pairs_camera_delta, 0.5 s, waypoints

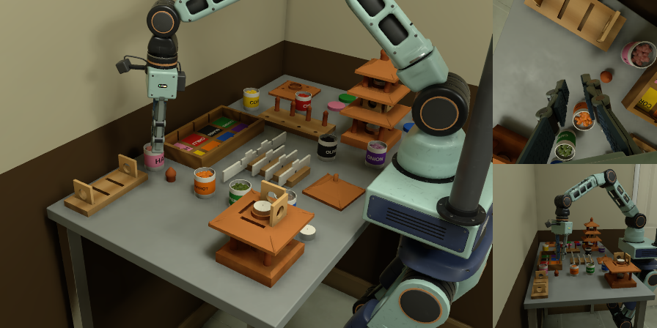R -201 -52 1265, -13 87 48, -20 -50 85, 23. Base. Camera 748, 4 -86 -51

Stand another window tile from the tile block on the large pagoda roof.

position x=-58 y=-10 z=+44 rotation rx=-1.0 ry=+29.7 rz=+16.4 | base forward=+0 left=+0 turn_left=+0.0
